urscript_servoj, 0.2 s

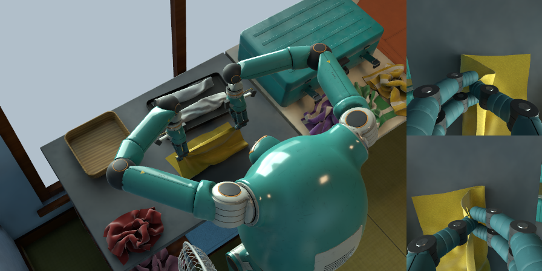R joints 86 41 -75 97 99 -89 -106, 385 -62 889, -29 1 -96, -96 2 29, 0, tips 0 -5 145, 12 3 146, -12 5 147. L joints 77 59 -70 106 -83 92 62, 382 191 889, -28 1 -96, 96 -1 -28, 0, tips 0 3 144, 12 -4 147, -12 3 144. Torso joints 475. Base. Camera -393 620 2466, 43 -29 -85, -53 -85 2
servoj([1.5004, 0.7095, -1.3114, 1.6857, 1.7342, -1.5469, -1.8585]) # right
rq_move(255) # right
set_thumb([0.000, -0.005, 0.145]) # right
set_index([0.012, 0.003, 0.146]) # right
set_middle([-0.012, 0.005, 0.147]) # right
servoj([1.3475, 1.0341, -1.2150, 1.8464, -1.4425, 1.6022, 1.0787]) # left
rq_move(255) # left
set_thumb([0.000, 0.003, 0.144]) # left
set_index([0.012, -0.004, 0.147]) # left
set_middle([-0.012, 0.003, 0.144]) # left
set_torso([0.475])
set_base([0.000, 0.000, 0.0000])

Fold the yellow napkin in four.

servoj([1.4925, 0.6719, -1.3195, 1.5823, 1.7447, -1.5613, -1.9273]) # right
set_thumb([0.000, 0.020, 0.129]) # right
set_index([0.012, -0.016, 0.135]) # right
set_middle([-0.012, -0.018, 0.134]) # right
servoj([1.3459, 0.9919, -1.2278, 1.7515, -1.4431, 1.6154, 1.0241]) # left
set_thumb([0.000, -0.020, 0.130]) # left
set_index([0.012, 0.019, 0.135]) # left
set_middle([-0.012, 0.018, 0.135]) # left
set_base([0.000, 0.000, 0.0001])
